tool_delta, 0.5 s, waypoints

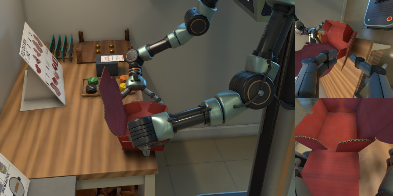R -41 806 1311, 7 64 -76, -100 0 -9, 126, tips 0 -102 126, 12 101 129, -12 102 129. L -13 703 958, 0 65 76, 22 74 -63, 30, tips 0 23 145, 12 -24 146, -12 -24 146. Base. Camera 834, 0 50 87, 100 0 0

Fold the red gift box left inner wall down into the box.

R499470498490496508500t500499500i500502499m500500500 L522444525511492433503t500503501i500499501m500499501 B500500500
